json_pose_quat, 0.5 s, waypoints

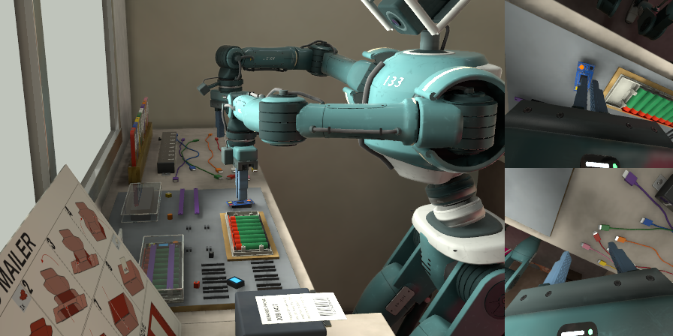R 403 -402 132, 0 0 -100, 67 -74 0, 70. L 398 -148 47, 0 1 -100, -17 98 1, 7. Base. Camera 517 1170 485, -10 -96 -27, -99 11 0
{"right": {"position": [0.403, -0.402, 0.132], "rotation": [0.002, -0.933, -0.360, 0.001], "gripper": 0.070}, "left": {"position": [0.398, -0.148, 0.047], "rotation": [0.003, -0.087, 0.996, 0.003], "gripper": 0.007}, "base": [0.000, 0.000, 0.000]}

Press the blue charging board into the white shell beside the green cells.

{"right": {"position": [0.403, -0.401, 0.132]}, "left": {"position": [0.398, -0.148, 0.034], "rotation": [0.003, -0.089, 0.996, 0.003], "gripper": 0.009}}
